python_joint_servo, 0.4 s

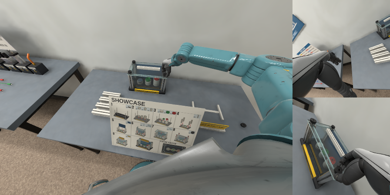R joints 80 57 -83 92 56 -56 45, 585 -332 964, -1 0 -100, 100 -3 -1, 20, tips 15 31 124, 24 67 125, 6 65 125. L joints 67 70 -18 118 77 -105 34, 423 377 1213, 0 0 -100, -100 0 0, 96, tips 15 12 123, 21 -106 124, 4 -106 125. Torso joints 341. Base. Head -20 52. Camera 127 -26 1390, 58 -21 -79, -34 -94 0
right.servo_j([1.394, 0.995, -1.442, 1.603, 0.975, -0.981, 0.792])
right.gripper.move(0.020)
right.move_thumb(0.015, 0.031, 0.124)
right.move_index(0.024, 0.067, 0.125)
right.move_middle(0.006, 0.065, 0.125)
left.servo_j([1.172, 1.219, -0.315, 2.065, 1.348, -1.836, 0.594])
left.gripper.move(0.096)
left.move_thumb(0.015, 0.012, 0.123)
left.move_index(0.021, -0.106, 0.124)
left.move_middle(0.004, -0.106, 0.125)
torso.move(0.341)
base.move(0.000, 0.000, 0.000)
head.move(-0.347, 0.906)

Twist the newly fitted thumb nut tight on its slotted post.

right.servo_j([1.373, 0.763, -1.386, 1.520, 0.715, -1.567, 1.630])
right.gripper.move(0.005)
right.move_thumb(0.018, 0.047, 0.118)
right.move_index(0.023, 0.058, 0.123)
right.move_middle(0.006, 0.058, 0.123)
left.servo_j([1.174, 1.217, -0.317, 2.063, 1.346, -1.837, 0.594])
